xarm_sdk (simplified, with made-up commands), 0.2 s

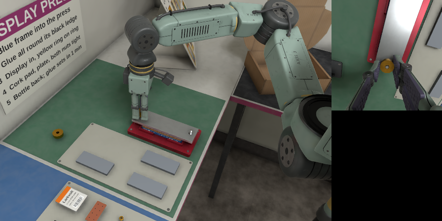R 663 69 60, -1 -1 -100, -54 84 0, 27. Base. Camera 222 516 661, 45 -57 -69, -75 -66 6
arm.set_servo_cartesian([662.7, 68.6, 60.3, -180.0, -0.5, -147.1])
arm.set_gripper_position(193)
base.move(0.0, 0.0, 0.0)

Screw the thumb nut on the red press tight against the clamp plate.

arm.set_servo_cartesian([664.5, 69.5, 59.3, -180.1, 0.0, -175.6])
arm.set_gripper_position(123)
